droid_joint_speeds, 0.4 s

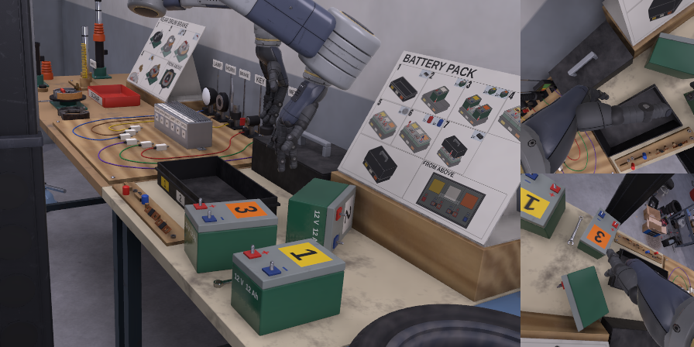R joints 9 60 -81 70 73 -92 -112, 446 -12 183, 37 -5 -93, -92 15 -37, 0, tips 56 103 75, 23 93 128, 12 116 130, -9 106 122, -36 116 94. L joints 55 65 -91 93 66 -90 48, 417 217 225, -59 -12 -80, -79 -12 60, 85, tips 105 -3 84, 25 -102 126, -3 -104 130, -13 -96 124, -36 -116 93. Torso joints 733. Base. Camera -116 -1052 534, 38 87 -32, 92 -38 6

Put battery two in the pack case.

[0.04, -0.13, 0.37, -0.65, 0.40, 0.07, 0.23, 1.00, 0.000, 0.000, 0.000, 0.000, 0.000, 0.000, 0.000, 0.000, 0.000, 0.000, 0.000, 0.000, 0.000, 0.000, 0.000, 0.38, 0.01, -0.26, 0.46, -0.21, 0.44, -0.96, 0.13, 0.000, 0.000, 0.000, 0.000, 0.000, 0.000, 0.000, 0.000, 0.000, 0.000, 0.000, 0.000, 0.000, 0.000, 0.000, 0.002, 0.000, 0.000, 0.000]
